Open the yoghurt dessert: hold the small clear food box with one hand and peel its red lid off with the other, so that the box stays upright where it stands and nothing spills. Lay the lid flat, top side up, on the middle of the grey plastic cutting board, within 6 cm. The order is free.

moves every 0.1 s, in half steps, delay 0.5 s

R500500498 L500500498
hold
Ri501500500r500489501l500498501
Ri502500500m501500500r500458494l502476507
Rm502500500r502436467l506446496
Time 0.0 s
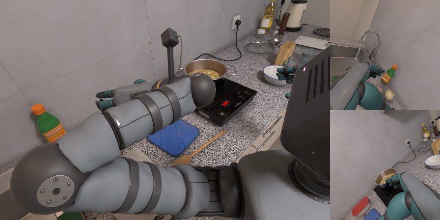C541 R588581368409534524524495597096t515488623i521606624m504606625r487607622l472604602e660624323 L473569354460543581590500544096t515512623i521394624m504394625r487393622l472396602e467550283

Rm502500500r503448447l507438468
Ri501500500r502475456l504461454
Rl502488462
hold
Rr500501495l501500494
Rl500500498 Lt500501499i500498499
Lt500508497i500491496m500495498r500498499
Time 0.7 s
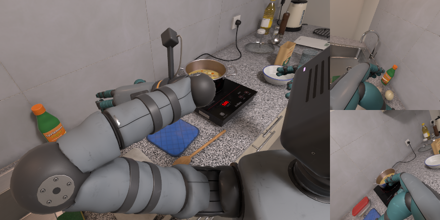C541 R588581369409534524524495597096t515488623i523606624m506606625r489543592l477551599e660624323 L473569354460543581590500545096t515512623i521394624m504394625r487393622l472396602e467550284

Lt499515492i500484491m500490494r500492495l499495497
Lt501520487i500478485m500481487r500485490l499489492
Lt502518486m500481486r500483488l498482484
Lt500510490i500489489l499486487
Lt499506494m500493494r500492494
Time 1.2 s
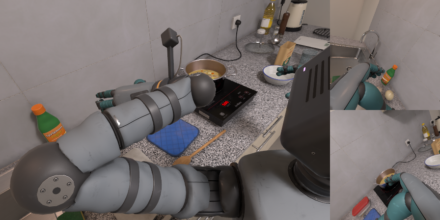C541 R588581369409534524524495597096t515488623i524605624m506606625r490540568l479539560e660624323 L473569354460543581590500545096t515512623i521394624m504394625r487393622l472396602e467550284

Lr500494495l499496495
Li500502501m500501501r500498498l500499499
R490502503 L499500508498504502500t500495505i500508506m500507506r500507506l502506507e502498500
R476506511500500498500 L499504524494510501500t500488509i500513510m500512510r500512510l502510510e506494499
R459510521499498496500 L496510542490516503500t500488509i500511509m500512509r500511509l501505505e501496508
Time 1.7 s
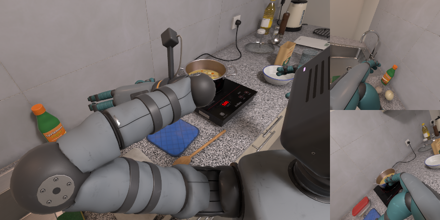C541 R588581369409534524524495597096t515488623i524605624m506606625r490540567l478539560e660624323 L473569354460543581590500545096t516535608i521373610m504372611r487375610l470380589e467550284

R448512527 L494512556485522504500t500490507i500504504m500506504r500506504l500504504e491502521
R437516534499500496500 L495514566483526504500t500496503i500499500m500501500e484510530
R426518538499500494500 L497518570481528506500t500498501i500505502m500503501
R422518540497500494500 L499520570481530506500t500507496i500503502m500502502
R422518540497498494500 L501520569481532506500t500501499m500502502
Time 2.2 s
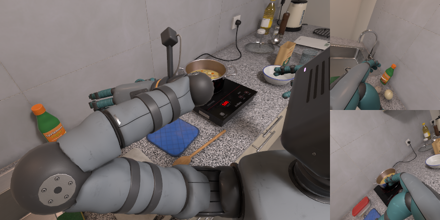C541 R585582370409534524524495597096t515488623i524605624m506606625r490540567l478539560e659624326 L473569356462545581591501541096t515532611i521377613m504376614r487377612l471382592e467550283

R422520542499498494500 L501520567479532505500t500495502i500502500m500501500
R424520542499500496500e428500539 L504522563479532505500t500480507i500510503m500505501
R424520542499500496500e431502533 L504522561481532506500t500501500i500499500m500499500
R424520542499500494500e433496529 L504524559481532506500t500501500i500497499m500499500
R424520542497500494500e440488526 L507524555481530506500t500508497i500494498m500497499
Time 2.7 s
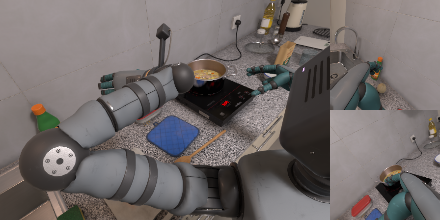C541 R567587380411539522522496597096t515488623i524605624m506606625r490540567l478539560e647621340 L472574375480557580598511517096t515523617i521385618m504384619r487383616l471386595e464552291

R424520542497498496500e456468524 L507524551481530506500
R424520542499498496500e466448526 L507524549481532506500t500502499
R424518542499500496500e464438525 L506526547481532506500
R426518542497500496500e455436522 L504526543481530506500
R426518542497500496500e445440517 L505526541481530506500
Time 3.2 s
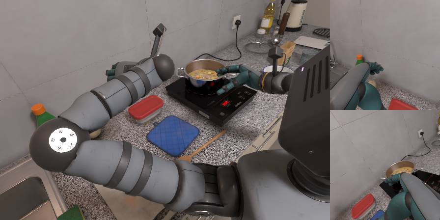C541 R545593393413545520520497598096t515488623i524605624m506606625r490540567l478539560e629620351 L473582393499572570597516485096t515519619i521386619m504385620r487383616l471386596e461555300

R428518543499500496500e436460510 L505526539479532505500
R428518541499500496500e427466504 L503524535481532506500
R435516536497498496500e431454501 L502522529483528506500
R444512529499500496500e436452495 L501518522485524504500e505502521
R458508525498500498500e445462493 L502514516488520502500e506506529
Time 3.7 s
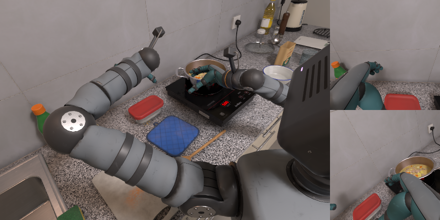C541 R523599405415550517519499598096t515488623i524605624m506606625r490540567l478539560e617607358 L474590407513584553588515454096t515522618i521384618m504384619r487383616l471386596e461556308

R469506518498500500500e451474491 L502510512492514503500
R483502510e469484492 L503506506496508501500
hold
hold
L503498494500500502500
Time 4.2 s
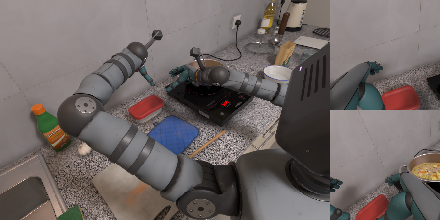C541 R503605416418555515517499598096t515488623i524605624m506606625r490540567l478539560e599594359 L475597416520593532571509430096t515522618i521384618m504384619r487383616l471386596e463557317

hold
L500500498500500500500
hold
hold
R505498495
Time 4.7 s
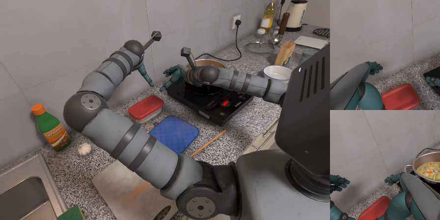C541 R498606419418556514517500599096t515488623i524605624m506606625r490540567l478539560e594590358 L475599418521594526565506425096t515522618i521384618m504384619r487383616l471386596e464558320

hold
hold
L503498496
hold
R503500496 L503500496
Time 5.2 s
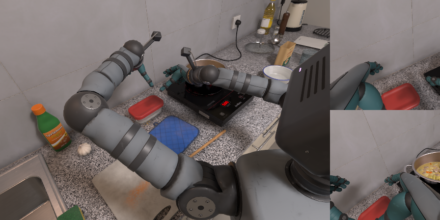C541 R498606419418556514517500598096t515488623i524605624m506606625r490540567l478539560e593590358 L475599418521594526565506425096t515522618i521384618m504384619r487383616l471386596e464558320

R503508496 L503508496
R503522496e494524499 L503522496e501520506
R503536496e494540499 L503536496e501538506
R503548496e494548499 L502548498e501546506
R503548496e496546499 L502548498e499546506
R504542497e496542499 L503542496e501542506
R504536497e494540499 L503536496e501540504
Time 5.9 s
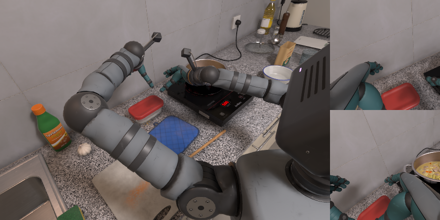C541 R498607419418556514517500598096t515488623i524605624m506606625r490540567l478539560e594590358 L475600418521594526565506425096t515522618i521384618m504384619r487383616l471386596e464558320

R503536496e494542499 L503536496e501540504
R503536496e492540499 L503536496e501540506
R503536496e494540499 L503536496e501540506
R503536496e494538499 L503534496e503538506
R503536496e494538499 L503534496e503540504
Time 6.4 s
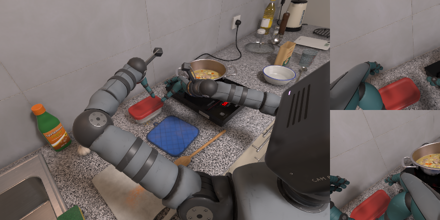C541 R499620419418556514517500598096t515488623i524605624m506606625r490540567l478539560e594602358 L475613418521594526565506425096t515522618i521384618m504384619r487383616l471386596e463569320

R503526496e492536497 L502526498e503540504
R503512496e492522499 L502512498
R503502496
hold
hold
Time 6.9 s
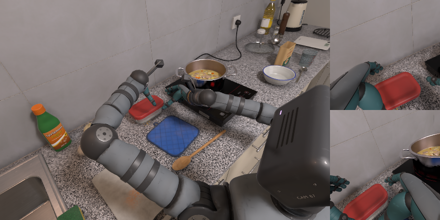C541 R499630419418556514517500598096t515488623i524605624m506606625r490540567l478539560e594613358 L475624418521594526565506425096t515522618i521384618m504384619r487383616l471386596e463580320

hold
L501510506
L500518514
L501524522
L500530526
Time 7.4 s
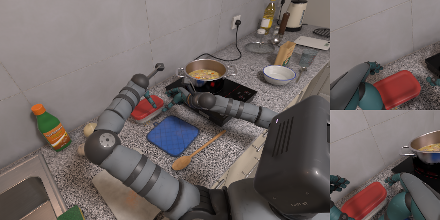C541 R499633419418556514517500598096t515488623i524605624m506606625r490540567l478539560e594617358 L475626418521594526565506425096t515522618i521384618m504384619r487383616l471386596e464585320

L500538526
L499542520t500498501i500503501m500502501r500503502l500502502
L501538510t500494502i500504501m500501500
L502532502t500498501i500503501m500502501r500502501
L502524498t500498501i500499500m500500501r500503502l500503502
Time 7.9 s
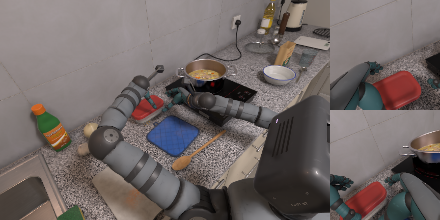C541 R499633419418556514517500598096t515488623i524605624m506606625r490540567l478539560e594617358 L474631422521594526565506425096t515522618i521384618m504384619r487383616l471386596e465585323

L501516496t500489503i500504502m500503501
L501506496t501476505i500512504m500507501
Lt500503499i500500501m500502501
Lt500505499i500497499m500499500r500503501l500502502
Lt500499500i500501500m500500501
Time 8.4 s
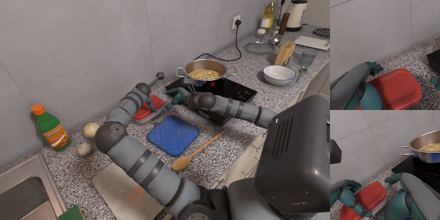C541 R499633419418556514517500598096t515488623i524605624m506606625r490540567l478539560e594617358 L474641427521594526565506424096t515518619i521388620m504385620r487386617l471388597e466588329

Lt500476504i500512503m500507502r500503502l500503502
Lt500505499i500499500m500500501r500501501l501504502
Lt500509499i500497500m500503503r500506502l501507504
Lt500514496i500493497m500507502r500511501l501508505
Lt500507498m500511502r500511501l500498499
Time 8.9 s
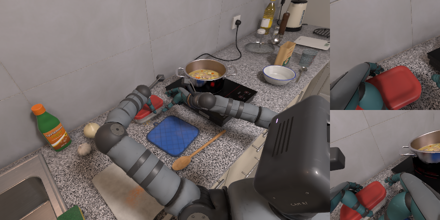C541 R499633419418556514517500598096t515488623i524605624m506606625r490540567l478539560e594617358 L474643427521594526565506425096t515513621i521389621m504388621r488389619l471392599e466588329

Lm500510501l500496497
Lm500511500r500496500
Li500499500m500508501r500495500
Lt500487503i500505502m500503500r500497500l499502501
Lt501473505i500512504m500502500r500503500
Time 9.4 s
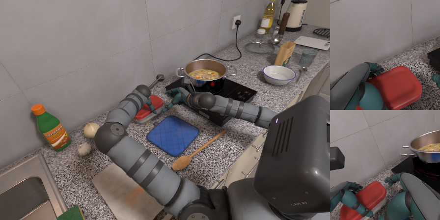C541 R499633419418556514517500598096t515488623i524605624m506606625r490540567l478539560e594617358 L474643427521594526565506425096t515514622i521390622m504393624r488396622l472397603e466588329

Lt501464505i499516505m500506500r500504501l499503502
L503498496500502500500t500472503i499512503m500513500r500504501l499499500
L504498497500504500500t499471503i500513504m501525499r500504501l500504502
L507498493500510500500t498464501i500519506m501531497r500503500l500503502
L510498487500518500500l500504502
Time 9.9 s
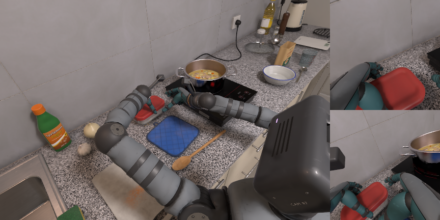C541 R499633419418556514517500598096t515488623i524605624m506606625r490540567l478539560e594617358 L474643427521594526565506425096t515513622i521389620m504404625r488398622l473399604e466588329

L512498483500522500500r500503500l500503501
L515500482500526500500t497462500i500516503r500503500l500503501
L514500484500528500500
L514502484500524500500t496461501r501503500l501505502
L512502485498518500500
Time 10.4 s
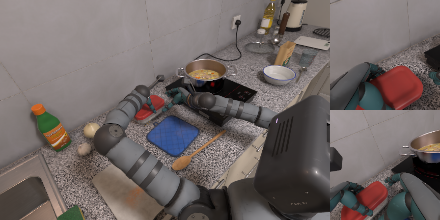C541 R499633419418556514517500598096t515488623i524605624m506606625r490540567l478539560e594617358 L475642426522594525561506421092t517508624i521399625m503402626r487401622l472403606e465589328

L508502489498512500500
L505502495498506500500t496460501i500514503m502527497r500503500l500503501
Lm502526497l500499500
L503502496
Lt496460501i500513503r500504500l500504502
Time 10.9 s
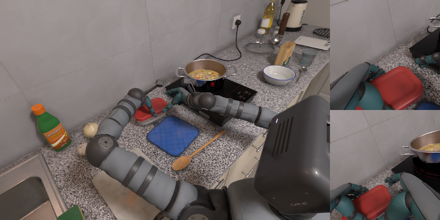C541 R499633419418556514517500599096t515488623i524605624m506606625r490540567l478539560e594617358 L478642422528594520541507409092t516509624i521400626m503403626r488403622l473404607e460593324

Ll500501500
R502506498500498500500
R499516504500496500500e490500499
R499528510500494500500e490500497 Lr500505501l500505502
R498538514500492500500
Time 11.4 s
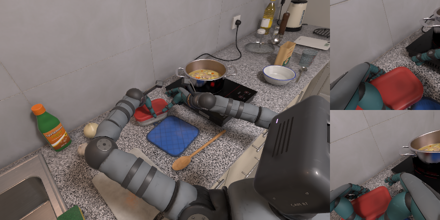C541 R499633419418556514517500598096t515488623i524605624m506606625r490540567l478539560e594617358 L479642421529594518537506407093t515509623i521400626m503403626r488403622l473403606e459595324

R496548516500490500500 L503504496500502502500
R490552513502490500500
R487548508502494500500t500502501i500498501m500499500 L503504494498500500500t496461501i500512502r500503500
R485540504500496500500t500507502i500495502m500496501r500500498l501500499
R488528500t500504501i500496501m500495500r500500499l501500500
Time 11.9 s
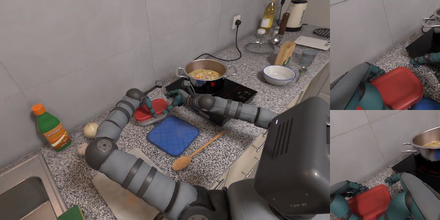C541 R498638421418556511514500599096t515488623i524605624m506606625r490540567l478539560e593617358 L479642421529594518537507408093t515509623i521400626m503403626r487403622l473404606e459595323

R492518497t500509502i500493501m500494500r500500499l500500499
R497508496t499500500i500500499m500500499r500500501l500500501
Rt500499500i500501500m501500500 L503504496i499510502r500504501
R503500494m500501500
Ri500501500
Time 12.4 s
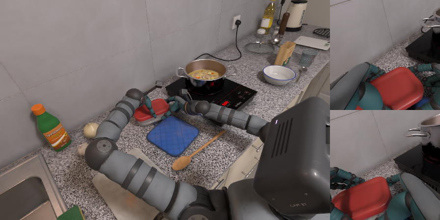C541 R494651424417556505507500600096t515491624i524602625m506604626r490540566l479539559e587625356 L479642421529594519537507407093t515510623i521400626m503404626r487404622l473405607e459595323

Rt500505500i500494500m500494500
Rt500510500i500489500m500489500
Rt500510500i500489500m500488500
Rt500509500i500490500m500488500
Rt500510500i500490500m500488500
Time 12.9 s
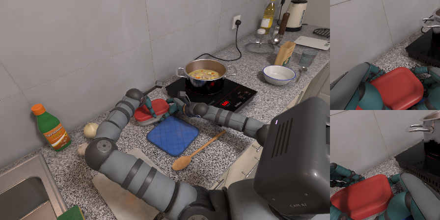C541 R493653424417556506507500600094t515493625i524601626m506602625r490540567l479539560e584626355 L479642421529594519537507407093t514510623i521401626m503404626r487404622l473405607e459595323

Rt500506500i500502500m500488500
Ri500499500m500499500r500500499l500500499
Rt501518500i499492500m500495499r500500497l500500497
Rt502532496i499484499m500488497l501500497
Rt503535495i499484499m500485496r500500497 Li500509502m502526497r500503500
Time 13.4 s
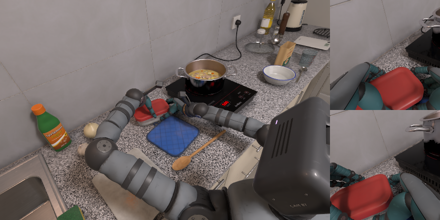C541 R493653424417556506507500600069t515504625i524588626m506587625r490540567l479539560e584626355 L479642421529594519537507407093t514510623i521401626m503404626r487404622l473405607e459595323

Rt503535494i499482499m500483496r500500497l501501497
Rt503535493i499481498
Rr500500497
Rr500500497l500500498
hold
Rt504535494r500501497l500500498 L503502496t497461502i499508502r500504501
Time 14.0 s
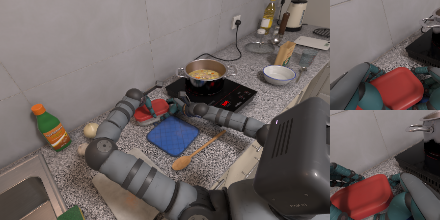C541 R493653424417556505507500600063t514507625i523587626m506583625r490540564l479539557e584626355 L479642421529594519537507407093t514510623i521401626m503404626r487404622l473405607e459595323

L501500496501500496500
Rr500501498l500501498 L501496494503500492500
L501494494503500490500
L501490494504500488500r500503500l499504502
Rt504536494r500501499l500501499 L501488496506500489500
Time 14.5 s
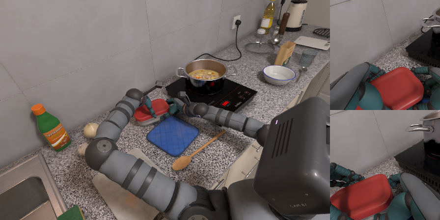C541 R493653424417556505507500600063t514507624i523587625m506583625r490540559l479540553e584626355 L479642421529594518537507407093t514510623i521401626m504404626r487404622l473405607e459595323

L501482496505500491500
L501474494505500493500t498462502i500507502l499503501
Rt502519499i499491500m499492499 L499476492
Rt501500500i501500500m500499500r500499500l500499500 L497474492
Rt500499500i500501500m500501500 L497472490497500504500r500504501l499504502
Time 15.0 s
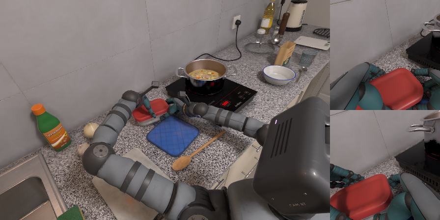C541 R493652424417556505506500600063t515507624i524586625m507582625r490541557l478541551e585626355 L478642421536591521537507407092t514510623i520401626m503403626r487403622l473404606e457598322

Rt500499500i500502500m501502500 L500470488497500506500
Rt500499500i500502500m500502500 L504470486495500507500
R505496495t501498500i500503500m500503500 L506470485495500509500t498461502i499506501r500502500l499502501
R509492493t501493500i500508500m500509500r500500503l500500503 L508474487494500511500
R515486494t500489500i500512500m500514500r500499504l501499503 L508478489495500509500
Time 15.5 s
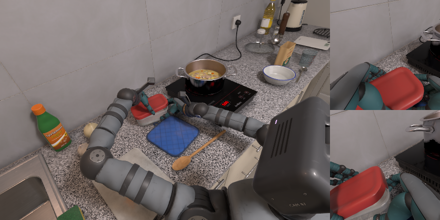C541 R493653425417556506507500600065t515505624i524587625m506583625r490541556l478541551e585626355 L477635420539589523538507408093t514510623i521401626m504404627r487404622l473405607e456599319

R517480494t500487499i500513499m500517500r500499507l501498506 L507482491497500508500
R517472494t500490498m500514500l501500504 L507486493497500506500
R515466494i500504499l500500503 L505490493
R515466494r500500502l500500502
R513466494r500500502l500500502
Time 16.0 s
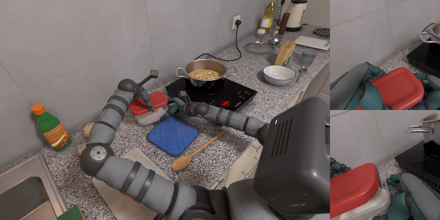C541 R494651424417556506507500600077t515500625i524594626m507590625r490541558l478541552e585626355 L478628417532593519537506407093t514510623i520401626m504404627r487404623l472405607e458594319

R513470496 Lt499462502r500503501l500502501
R509478495l500500501
hold
hold
Rr500500501
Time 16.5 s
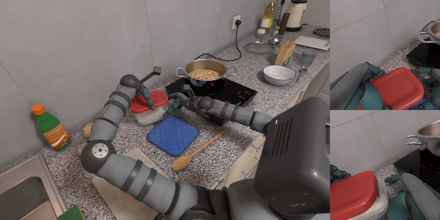C541 R497644424417556506507500600096t515488623i524605624m507606625r490540564l478540558e590622357 L478626416529594517537506407093t514510623i520401626m504404627r487404623l472405607e459592319

hold
hold
hold
L505496495
hold
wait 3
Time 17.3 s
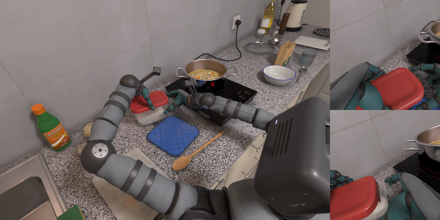C541 R498640424417556506507500600096t515487623i524605624m507606625r490540566l478539559e592620357 L478626416529594517537506407093t514510623i520401626m504404627r487404623l472405607e459592319

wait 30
Lt499463502i500506501m501526497r501502500l498503501
hold
hold
Ll499504502
hold
hold
Lr500503500l500502501
hold
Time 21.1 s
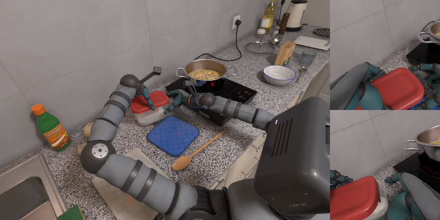C541 R498640424417556506507500600096t515487623i524605624m507606625r490540566l478539559e592620357 L479625416529594517537506407093t515511623i521401626m503404627r488404623l472405607e459591319

hold
hold
hold
hold
hold
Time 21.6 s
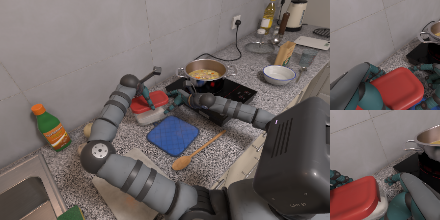C541 R498640424417556506507500600096t515487623i524605624m507606625r490540566l478539559e592620357 L479625416529594517537506407093t515511623i521401626m503404627r488404623l471405607e459591319

hold
R503496496 Lt497463502l500502501
R503492496e494496499 L503492496e497496504
R503482494e494486499 L503482496e497486504
R503474494e494476499 L501472496e501474504
R504464497e494468499 L503462496e503466504
R504454497e492462499 L502454498e503460504
R503448494e492458497 L502450498e503456506
R503452494e492458499 L503452496e503456504
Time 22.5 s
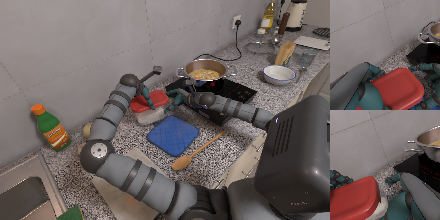C541 R498639424417556506507500600096t515487623i524605624m507606625r490540566l478539559e592619357 L479624416529594517537506407093t515511623i521401626m503404627r487404623l472405607e459591319

R503456494e492460499 L503456496e501460504
R503458496e492462499 L503458496e501462504
R503462496e492464499 L503462496e501462504
R503462494e492464499 L503460496e501462504
R503460494e494464499 L503460496e501462504
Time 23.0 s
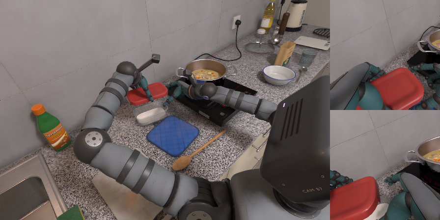C541 R498627424417556506507500600096t515487623i524605624m507606625r490540566l478539559e592609357 L479613416529594517537506407093t515511623i521401626m503404627r487404623l472405607e459581319

R504462497e494466499 L503462496e501462504
R504460497e492464499 L503460496e501462506
R503460496e492464499 L502460498e501462506
R503458494e492462499 L503460496e501460504
R503460494e494462499 L503458496e501460504
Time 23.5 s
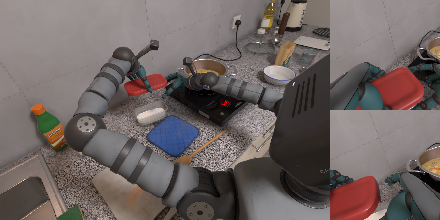C541 R498616424417556506507500600096t515487623i524605624m507606625r490540566l478539559e592598357 L479602416529594517537506407093t515511623i521401626m503404627r487404623l472405607e459570319

R505456495e494460499 L503454496t496463502e503458504
R505460495e492464499 L503460496e501460504
R503460494e492464499 L503460496e501460504
R503460496e492462499 L503460496e501460506
R503456494e492460499 L503456496e501458506
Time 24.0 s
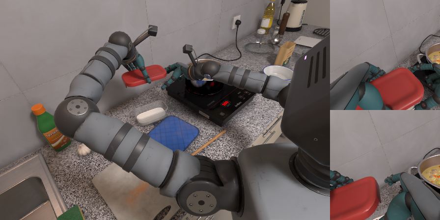C541 R498605424417556506507500600096t515487623i524605624m507606625r490540566l478539559e592587357 L479591416529594517537506407093t515511623i521401626m503404627r487404623l472405607e459559319

R503458494e492462499 L503458496e501458506
R505466495e494464499 L503466496e499460504
R505478495e494474499 L503476496e499470504
R503488494 L503486496
hold
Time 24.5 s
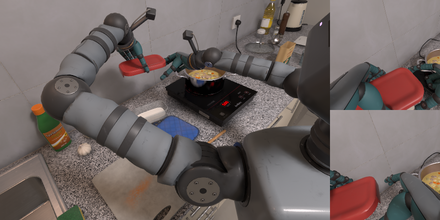C541 R498594424417556506507500600096t515487623i524605624m507606625r490540566l478539559e592576357 L479580416529594517537506407093t514511623i521401626m503404627r487404623l472405607e459548319

hold
R504496497
hold
hold
hold
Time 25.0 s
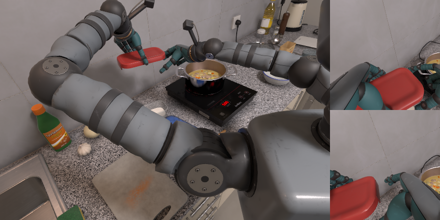C541 R498588424417556506507500600096t515487623i524605624m507606625r490540566l478539559e592567357 L479573416529594517537506407093t514511623i521401626m503404627r487404623l472405607e459539319

hold
Le508488503
Le512478502
L504498497e514474500
Le516474502
R507500493 L501500492e514478498
